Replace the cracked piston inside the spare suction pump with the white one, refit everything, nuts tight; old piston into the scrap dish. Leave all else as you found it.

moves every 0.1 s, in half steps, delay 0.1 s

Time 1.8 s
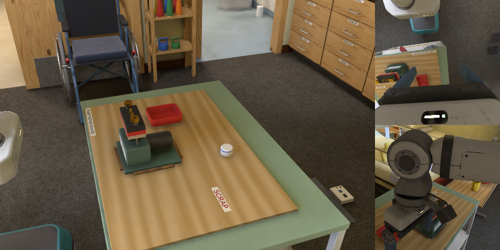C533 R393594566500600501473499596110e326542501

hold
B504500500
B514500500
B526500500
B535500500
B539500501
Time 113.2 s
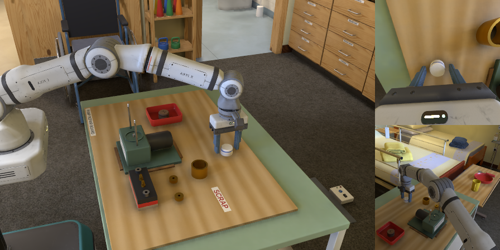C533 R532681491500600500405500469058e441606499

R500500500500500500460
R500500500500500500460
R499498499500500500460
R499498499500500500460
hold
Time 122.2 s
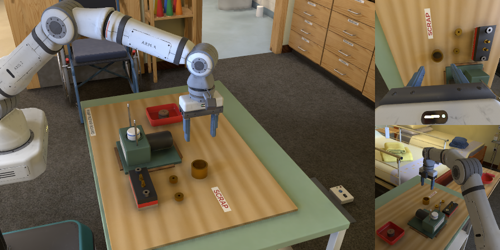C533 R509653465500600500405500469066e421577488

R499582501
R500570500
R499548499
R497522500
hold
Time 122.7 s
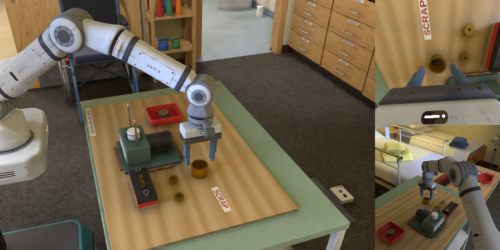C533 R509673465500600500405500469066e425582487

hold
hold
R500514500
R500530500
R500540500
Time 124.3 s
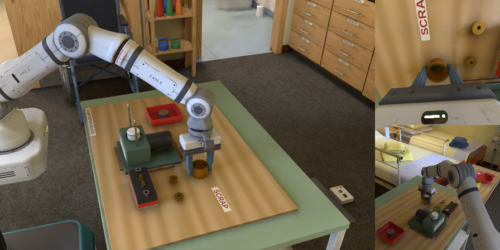C533 R509682465500600500405500469049e428585486

R499498499500500500490
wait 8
R499484501
R499472501
R500462500
R501462499
R500474500
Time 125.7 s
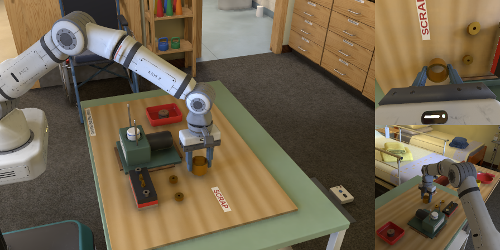C533 R509677465500600500405500469049e426583486

hold
hold
hold
hold
hold
R500468500
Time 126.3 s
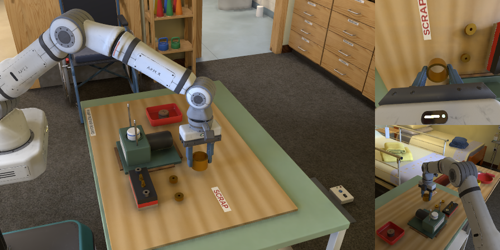C533 R509674465500600500405500469049e426582487

R500438500
R500414500
R500408500
R501402499
R499402499
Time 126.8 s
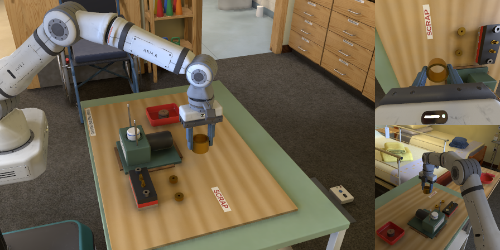C533 R509656465500600500405500469049e422577488

R496402501
R486408505
R455428519
R422450533
R397474545
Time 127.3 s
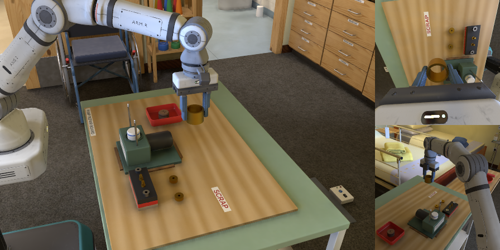C533 R503634467500600500405500469049e415570490

R389490550
R387500551
R386500550
R387500548
R395502544
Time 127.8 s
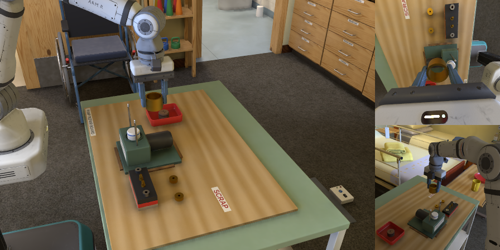C533 R473632481500600499405500469049e388551498

R420516534
R449534522
R480550510
R494558503
R500560500
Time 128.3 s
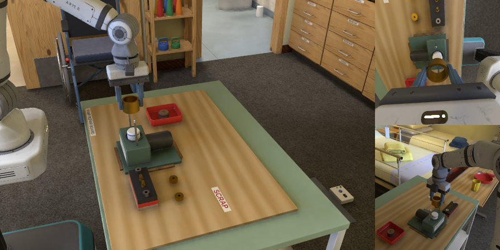C533 R458641488500600500405500469049e374546502

R500558500
R500554500
R500550500
R500528500
hold
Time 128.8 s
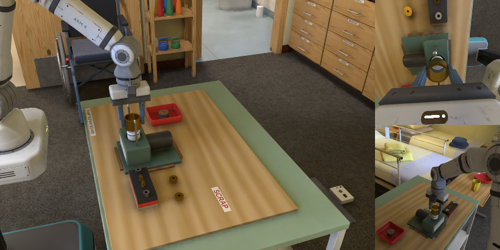C533 R458656487500600500405500469049e380548501

R497498500
hold
hold
R501502499
R501506499
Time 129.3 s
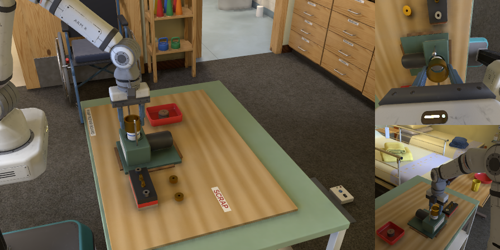C533 R458656487500600500405500469049e381548501

R501510499
R500508500
R499504501
hold
hold
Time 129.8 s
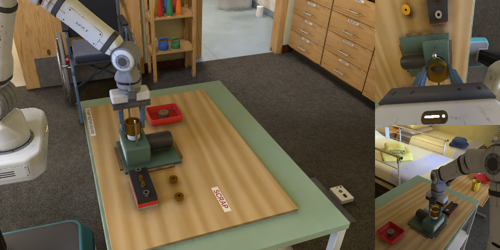C533 R458658487500600500405500469049e382548501

hold
R500510500
R500520500
R500524500
R499522499
R499512499
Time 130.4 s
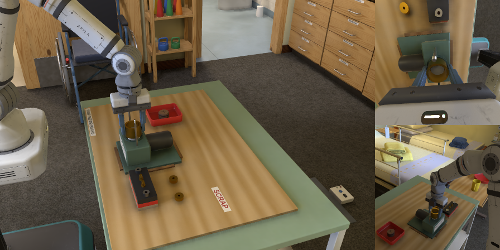C533 R458662487500600500405500469049e384549500

R500502500
hold
hold
R500500500500500500516
hold
hold
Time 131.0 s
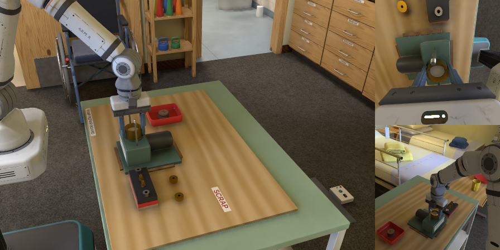C533 R458663487500600500405500469053e385549500

hold
R500484500
R500454500
R500426500
R500410500
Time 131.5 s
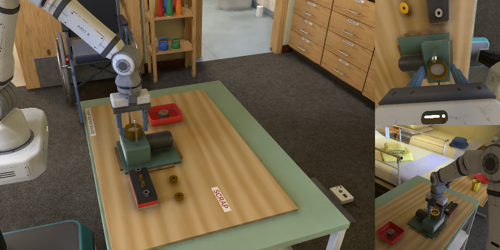C533 R459659487500600500405500469065e383549501

R502406493500500500506
R505410482
R512432451
R523466412
R530492384
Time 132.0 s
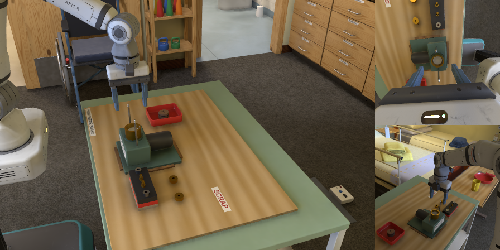C533 R459636483500600500405500469071e374546501

R530500375
R530506378500500500500
R530516384
R524536408
R513562445
